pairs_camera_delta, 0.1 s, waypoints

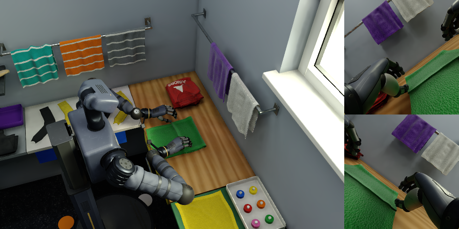R 73 171 1957, 63 19 75, 58 -77 -28, 30, tips 15 25 124, 21 70 126, 4 69 126, -13 70 122, -28 72 109. L 2 26 2098, 73 40 55, -68 56 48, 31, tips 15 -24 124, 21 -69 125, 4 -70 125, -12 -70 122, -28 -72 109. Base. Camera 2397, -1 -69 -73

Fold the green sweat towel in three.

R: position x=+5 y=-13 z=-10 rotation rx=-4.8 ry=-5.5 rz=+6.0 grip=-1 thumb thumb_x=+0 thumb_y=+0 thumb_z=+0 index index_x=+0 index_y=+1 index_z=+0 middle middle_x=+0 middle_y=+0 middle_z=+0 ring ring_x=+0 ring_y=-1 ring_z=+0 little little_x=+0 little_y=+0 little_z=+0 | L: position x=+6 y=-13 z=-11 rotation rx=-1.4 ry=-7.2 rz=+5.9 thumb thumb_x=+0 thumb_y=+0 thumb_z=+0 index index_x=+0 index_y=-1 index_z=+0 middle middle_x=+0 middle_y=+0 middle_z=+0 ring ring_x=+0 ring_y=+1 ring_z=+0 little little_x=+0 little_y=+0 little_z=+0 | base forward=+0 left=+0 turn_left=+0.0
